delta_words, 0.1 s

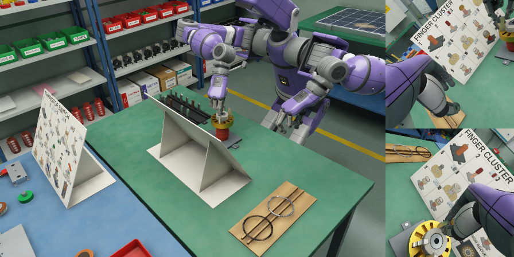R 63 630 994, -1 100 4, -36 3 -93, 2, tips 15 34 124, 16 58 126, 7 45 63, -10 43 55. L 282 591 807, 0 100 0, 97 1 26, 33, tips 15 -22 124, 24 -71 125, 6 -71 125, -10 -40 66. Base. Camera 794, -4 58 81, 100 7 0

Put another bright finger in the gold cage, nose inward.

R down 1 close 2t502508498i501492498m500500500r500499500 L right 0 open 1t500500500i500500500m500500500r500500500
